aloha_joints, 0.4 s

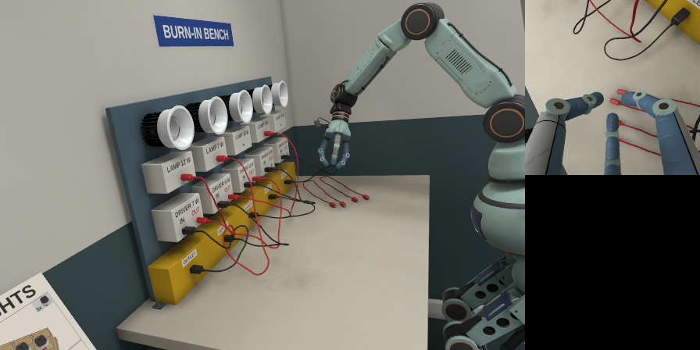R joints 17 23 101 -137 -59 -151, 483 -4 953, 11 54 -83, 33 -81 -48, 29, tips 0 -22 146, 20 11 146, -19 11 147. Torso joints 229. Base. Camera 174 1262 1298, 40 -88 -27, -92 -38 -13
[0.289, 0.395, 1.762, -2.384, -1.031, -2.631, 0.20, 0.000, -0.022, 0.146, 0.020, 0.011, 0.146, -0.019, 0.011, 0.147, 0.229, 0.000, 0.000, 0.000]

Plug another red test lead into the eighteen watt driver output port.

[0.346, 0.759, 1.335, -2.640, -1.509, -2.724, 0.20, 0.000, -0.022, 0.146, 0.020, 0.011, 0.146, -0.019, 0.011, 0.147, 0.229, 0.000, 0.000, 0.000]
